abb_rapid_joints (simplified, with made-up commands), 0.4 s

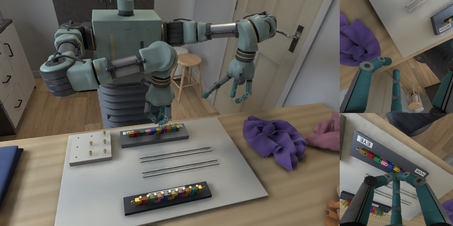R joints 92 5 -80 98 -131 124 141, 426 60 96, 0 -1 -100, 2 100 -1, 5, tips 0 -11 146, 8 5 146, -9 5 146. L joints 115 62 -98 111 -116 122 -83, 427 335 163, 0 0 -100, -1 -100 0, 86, tips 0 111 126, 18 -10 146, -18 -10 147. Torso joints 246. Base. Camera 987 -84 584, -75 24 -62, 26 96 6
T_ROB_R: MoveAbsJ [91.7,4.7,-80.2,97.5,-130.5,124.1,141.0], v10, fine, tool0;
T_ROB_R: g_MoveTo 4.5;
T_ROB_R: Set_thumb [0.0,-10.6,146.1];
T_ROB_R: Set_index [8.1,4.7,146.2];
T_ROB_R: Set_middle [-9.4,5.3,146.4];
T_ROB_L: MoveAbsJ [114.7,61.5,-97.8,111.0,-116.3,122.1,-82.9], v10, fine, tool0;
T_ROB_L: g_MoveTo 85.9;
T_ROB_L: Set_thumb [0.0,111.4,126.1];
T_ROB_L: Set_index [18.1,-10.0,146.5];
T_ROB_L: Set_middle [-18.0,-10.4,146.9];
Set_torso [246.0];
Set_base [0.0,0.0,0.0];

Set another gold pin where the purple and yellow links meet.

T_ROB_R: MoveAbsJ [92.6,3.9,-80.3,96.5,-129.7,123.6,141.1], v20, fine, tool0;
T_ROB_R: g_MoveTo 0.0;
T_ROB_R: Set_thumb [0.0,-4.8,143.3];
T_ROB_R: Set_index [-0.2,0.2,141.7];
T_ROB_R: Set_middle [-0.9,0.8,141.6];
T_ROB_L: MoveAbsJ [115.6,61.3,-97.9,110.5,-116.1,123.1,-83.7], v10, fine, tool0;
T_ROB_L: g_MoveTo 86.0;
T_ROB_L: Set_thumb [0.0,112.6,125.4];
T_ROB_L: Set_index [19.0,-10.2,146.7];
T_ROB_L: Set_middle [-19.0,-10.4,147.5];
Set_torso [238.7];
Set_base [0.1,0.0,0.0];
